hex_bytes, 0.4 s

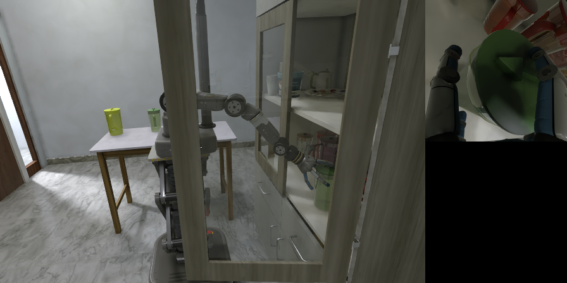R 463 515 913, 79 58 -22, -27 0 -96, 118, tips 0 -66 127, 63 0 126, 0 66 125, -78 0 120. Camera 661, -2 34 94, 100 5 0

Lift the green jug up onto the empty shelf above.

8008008008008008005A580090F82C7A680080F80074D81B84680081C
